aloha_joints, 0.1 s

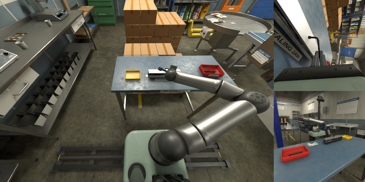R joints 73 74 86 128 38 -74 6, 599 -167 100, 78 -38 -49, 44 -22 87, 4. Torso joints 491. Base. Camera 6 148 633, 58 -1 -82, -2 -100 0
[1.281, 1.288, 1.499, 2.233, 0.659, -1.290, 0.112, 0.04, 0.491, 0.000, 0.000, 0.000]

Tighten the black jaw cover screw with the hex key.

[1.262, 1.286, 1.500, 2.248, 0.675, -1.357, 0.146, 0.00, 0.492, 0.000, 0.000, 0.000]
